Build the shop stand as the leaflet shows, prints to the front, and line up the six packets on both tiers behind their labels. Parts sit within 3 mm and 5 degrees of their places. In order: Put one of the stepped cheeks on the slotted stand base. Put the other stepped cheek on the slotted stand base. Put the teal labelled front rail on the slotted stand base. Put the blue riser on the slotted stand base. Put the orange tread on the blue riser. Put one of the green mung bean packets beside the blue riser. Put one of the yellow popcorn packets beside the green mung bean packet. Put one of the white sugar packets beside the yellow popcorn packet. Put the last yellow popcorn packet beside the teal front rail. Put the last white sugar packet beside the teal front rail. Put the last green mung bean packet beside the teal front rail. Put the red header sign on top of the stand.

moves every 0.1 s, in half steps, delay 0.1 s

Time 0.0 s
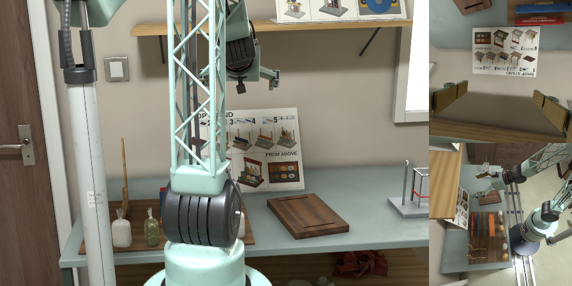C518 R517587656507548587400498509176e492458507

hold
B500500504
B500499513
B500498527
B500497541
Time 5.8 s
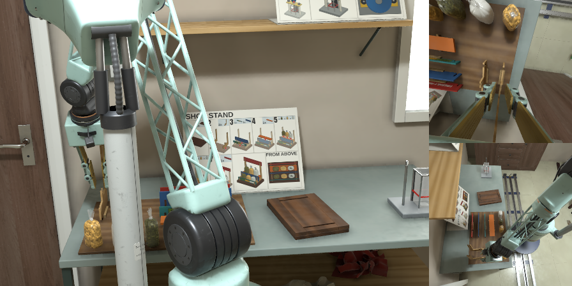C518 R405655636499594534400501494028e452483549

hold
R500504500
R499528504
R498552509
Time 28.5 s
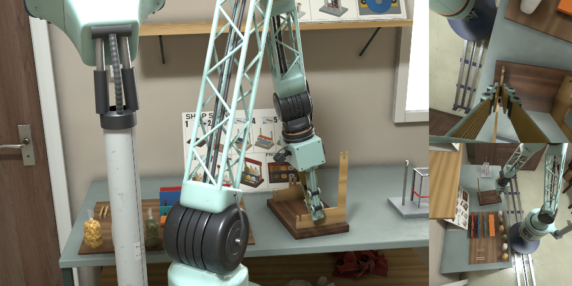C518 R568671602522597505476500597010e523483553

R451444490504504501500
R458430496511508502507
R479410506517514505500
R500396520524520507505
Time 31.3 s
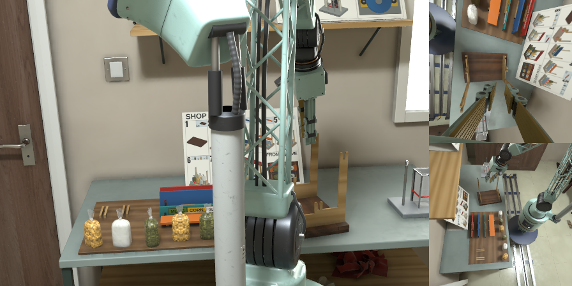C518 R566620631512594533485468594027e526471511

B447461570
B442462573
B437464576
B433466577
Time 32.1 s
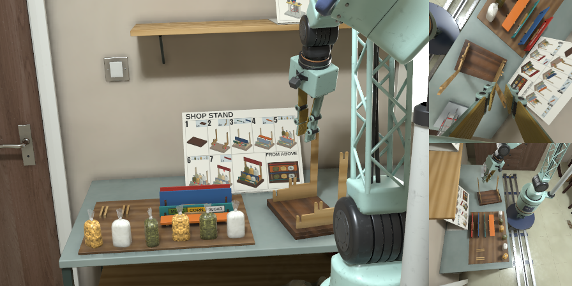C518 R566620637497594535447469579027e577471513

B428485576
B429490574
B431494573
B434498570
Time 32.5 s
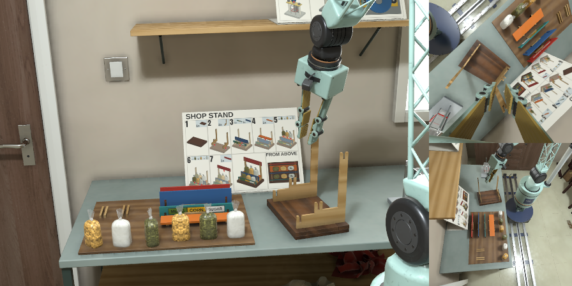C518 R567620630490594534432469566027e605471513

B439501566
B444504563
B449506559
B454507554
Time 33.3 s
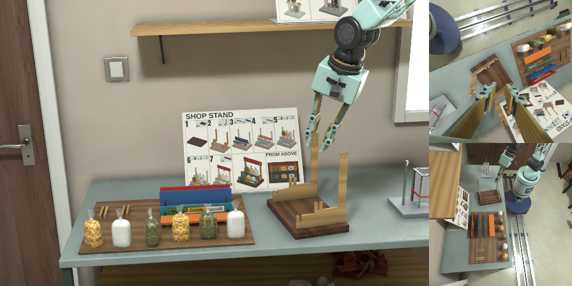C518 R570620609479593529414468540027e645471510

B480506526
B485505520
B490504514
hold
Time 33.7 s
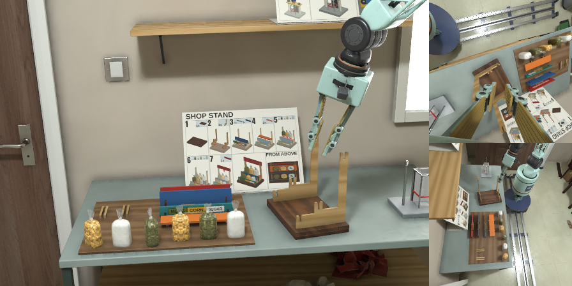C518 R570620602476593527412468534027e654471510

hold
hold
hold
hold
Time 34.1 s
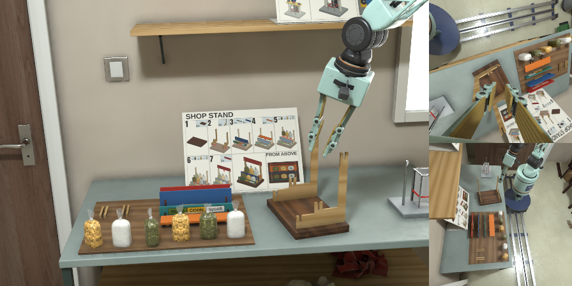C518 R570620602476593526411468534027e655471510

R494502501500502500500
R468512513497510505500
R435526524494520509500
R411538535493528514500
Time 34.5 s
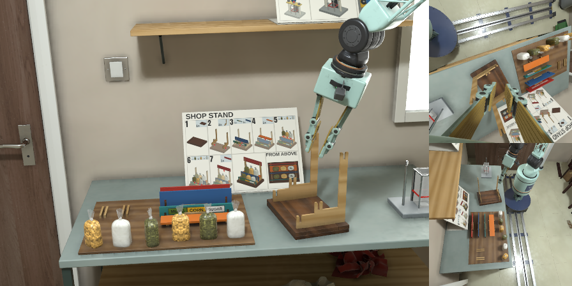C518 R566622603475593526414467538027e653471512

R401540537491532516500
R396542540489534517500
R394542540489534517500
R394542538489534517500
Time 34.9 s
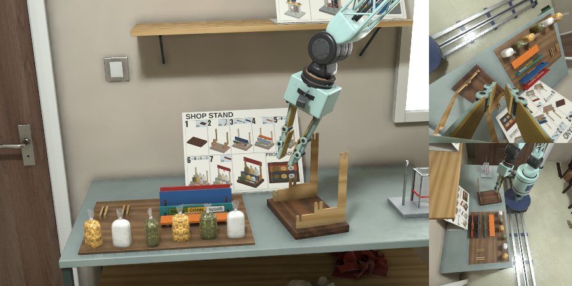C518 R546630611473593525428463559027e637475526

R396540538488534519500
R394542538486532519500
R396542538485532517500
R396542538483532516500
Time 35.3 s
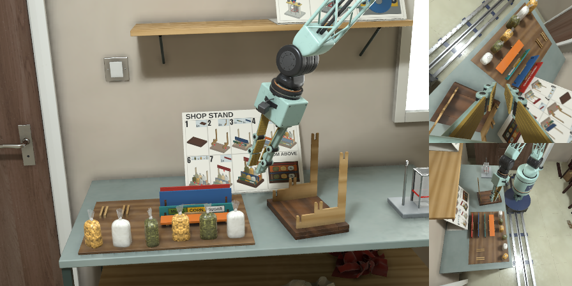C518 R525639619471593523448465578027e619482540

R396542538481532516500
R398540538479530515500
R399540537476530513500
R403542534474528512500
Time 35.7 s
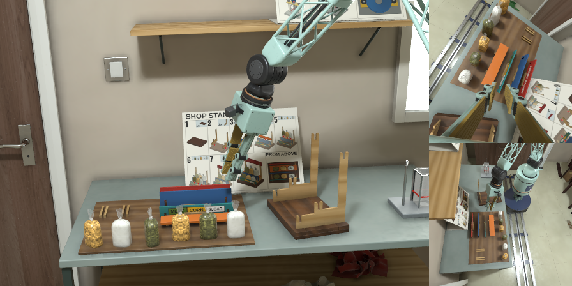C518 R505647628468594516470474592027e602492553

R409546533472526512500
R418554529471524510500
R428558525473520508500
R450558516481512506500
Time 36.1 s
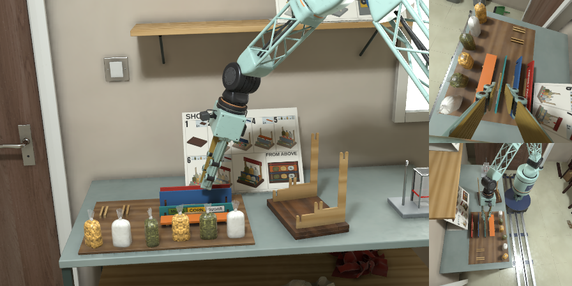C518 R487658634467594503490493599027e588506567

R475546509491506506500
R493524504497502507500
hold
hold
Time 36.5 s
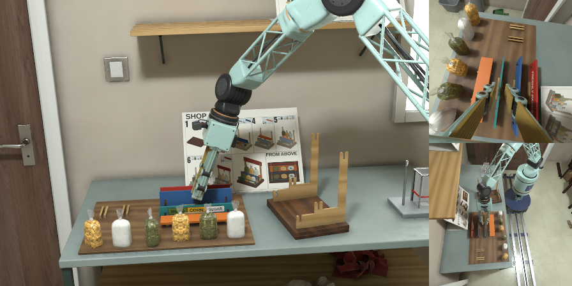C518 R482666636465594497494500600027e581515575

hold
R500528498
R501552496
R499558496
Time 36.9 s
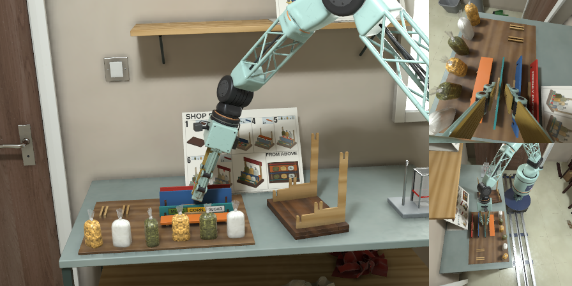C518 R482669636464593498494500600027e581515576

R500536500
R500518500
hold
hold
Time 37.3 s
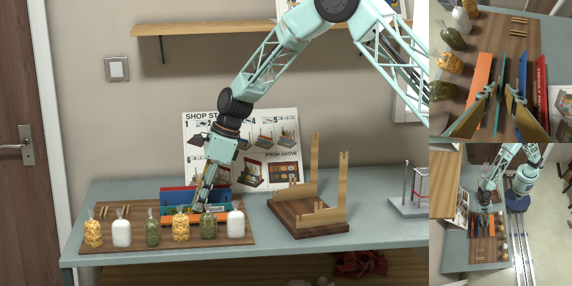C518 R482676636464593498494500600027e578519578

R500498500500500500473
R500500500
hold
hold
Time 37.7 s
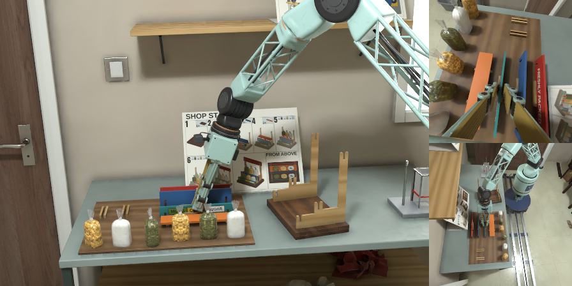C518 R482676636464593498494500600014e578519578

hold
hold
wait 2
R504474499500502500500
R510450498500506498500
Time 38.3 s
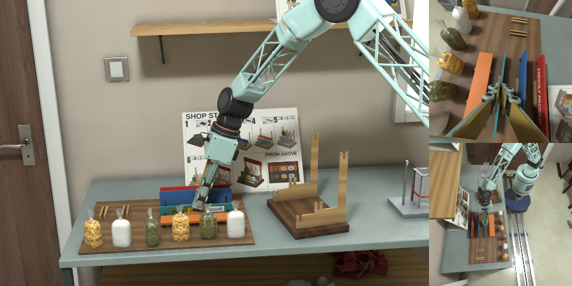C518 R482676636464593498494500600005e578519578

R531436493502516498500
R549446488501528496500
R564454485501536496500
R566464484501538494500
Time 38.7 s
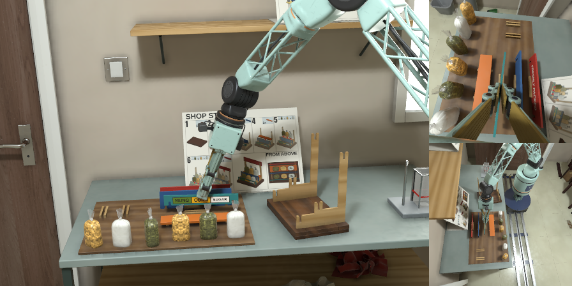C518 R488665634464593502505499600005e584510572

R566476484501538494500
R567478486501538494500
R569480486499538496500
R569482486497540496500
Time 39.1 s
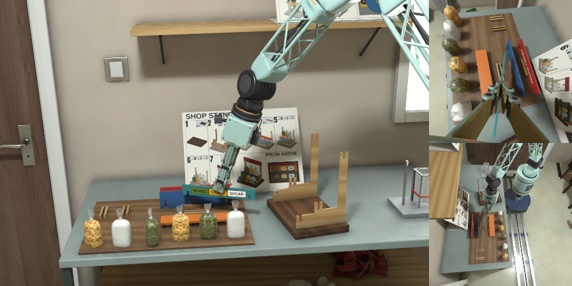C518 R501659631468594512531498595005e594500563

R569484486497540496500
R567486488499538496500
R569488488499538496500
R567490490500538498500
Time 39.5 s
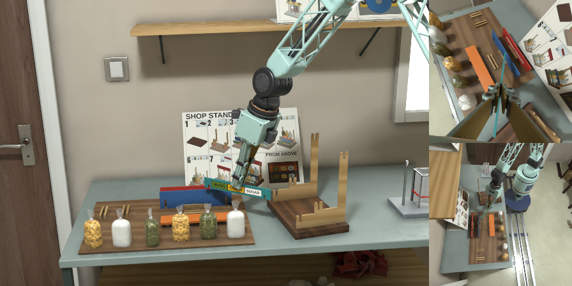C518 R515656628472594519556500583005e602493556

R569492490500540498500
R567492490500540498500
R567492490500540498500
R568494492500540498500
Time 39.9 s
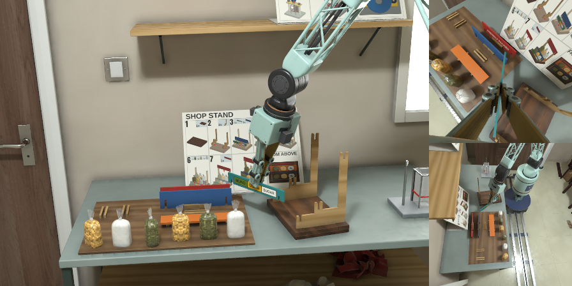C518 R529653625477594526576501564005e608488550

R568498492500540498500
R568504492502538498500
R565512490502538498500
R558522492504534497500
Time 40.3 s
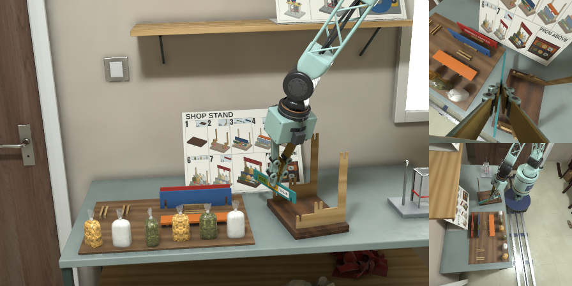C518 R543653623484594531591502541005e614485545

R540530496502524498500
R522534497501514496500
R508524500
hold
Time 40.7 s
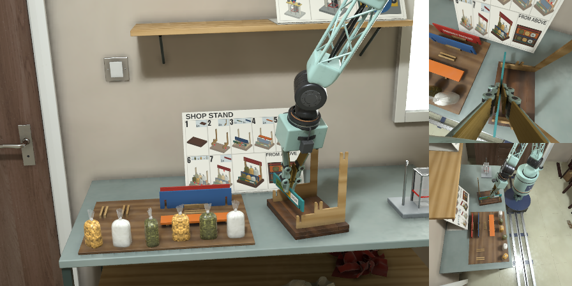C518 R552658622490593535597501525005e613485545

R500500500500500500500
hold
R500502500
R500508500
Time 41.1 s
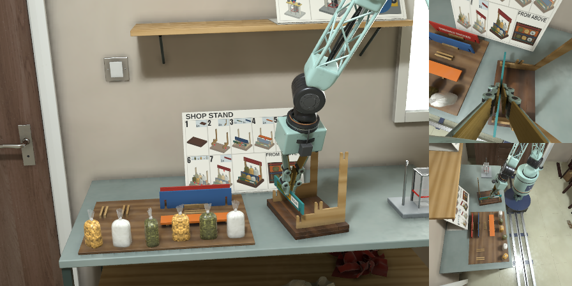C518 R552659622491593535597500524005e612486546

R498518500
R498528500
R500532500
R500532498
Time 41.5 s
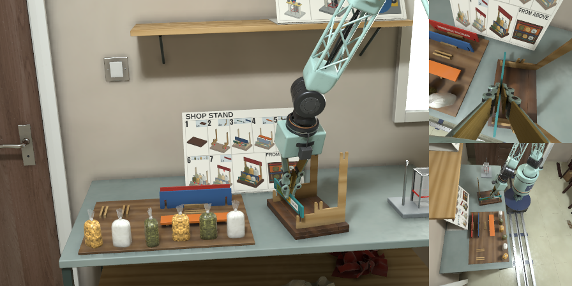C518 R551663622491593535597500524005e609487548

R500532500
R500528500
R500526500
R500516498
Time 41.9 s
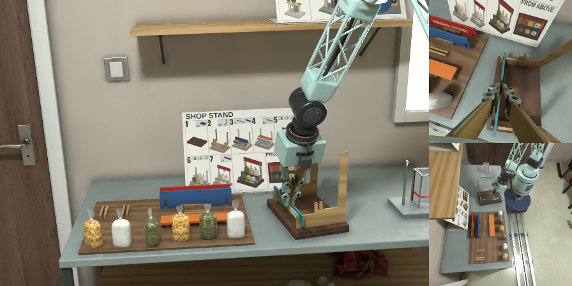C518 R551669622491593535597500524005e605490551

hold
hold
R500502500500500500512
hold
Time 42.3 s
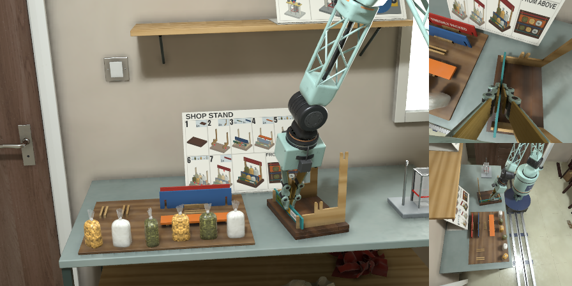C518 R551671622491593535597500524005e604491552

hold
hold
hold
hold
R500476502500498500500
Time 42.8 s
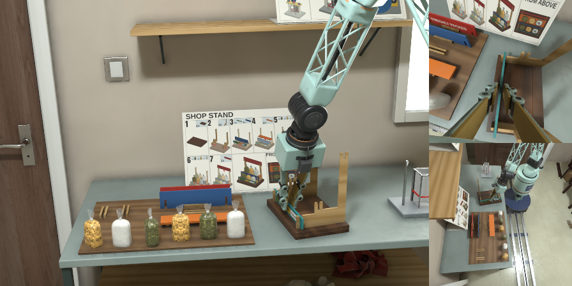C518 R551671622491593535597500524018e604491552

R495452503500496500500
R479442508498488500500
R460452514498480500500
R447464521498472498500
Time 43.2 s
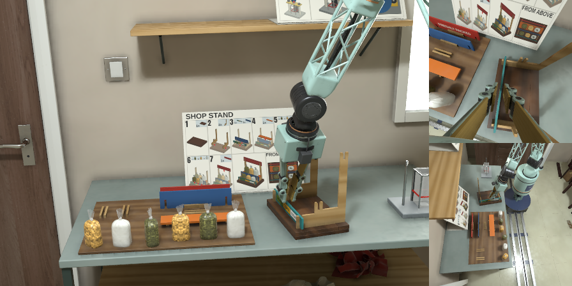C518 R550664622490593535596500528018e609488549

R439472523500468498500
R432482528500464498503
R430486529500462500500
R428488529502460502504
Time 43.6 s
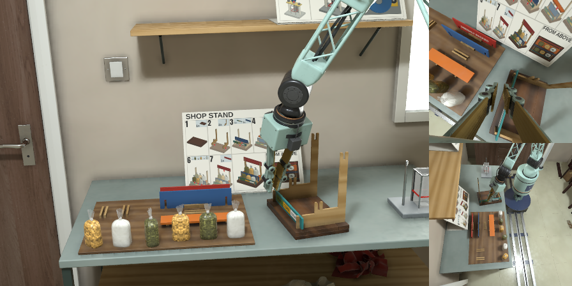C518 R538658627485594531588499548018e608488550

R428490529502460502500
R428492527502460500500
R428494529504460499500
R428496527504460499504
